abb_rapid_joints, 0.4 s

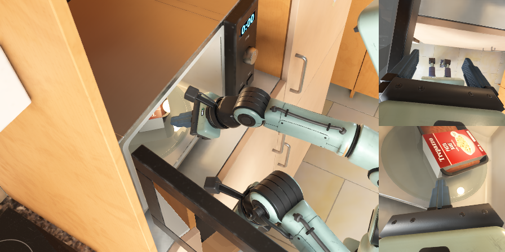R joints 83 -29 90 77 6 42 157, 467 -50 27, 80 10 -59, 36 -87 34, 0. L joints 26 -25 50 89 -6 83 -164, 236 99 11, 37 -9 -92, -7 -100 7, 94. Torso joints 239. Camera 60 439 828, 37 -49 -79, -85 -52 -8
T_ROB_R: MoveAbsJ [83.3,-29.0,90.3,76.8,6.2,41.7,157.3], vmax, fine, tool0;
T_ROB_R: g_MoveTo 0.0;
T_ROB_L: MoveAbsJ [25.5,-24.9,49.8,89.0,-5.7,83.1,-164.0], vmax, fine, tool0;
T_ROB_L: g_MoveTo 94.0;
Set_torso [239.0];

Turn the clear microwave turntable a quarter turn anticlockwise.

T_ROB_R: MoveAbsJ [88.5,-29.0,90.2,74.4,7.1,42.2,157.0], vmax, fine, tool0;
T_ROB_R: g_MoveTo 0.1;
